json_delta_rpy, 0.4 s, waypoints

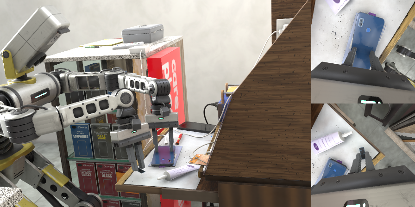R 564 -210 44, 19 -14 -97, -59 -81 0, 13. L 590 -28 26, 5 -20 -98, -97 -23 0, 40. Camera 979 -1195 523, -32 91 -26, 95 30 -9

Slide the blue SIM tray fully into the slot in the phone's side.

{"right": {"position": {"x": -17.0, "y": 46.0, "z": -0.9}, "rotation": {"roll": 1.0, "pitch": 1.0, "yaw": 24.2}, "grip": 0.07}, "left": {"position": {"x": -0.8, "y": 3.3, "z": 4.8}, "rotation": {"roll": -7.1, "pitch": -1.3, "yaw": 0.1}, "grip": 0.82}}
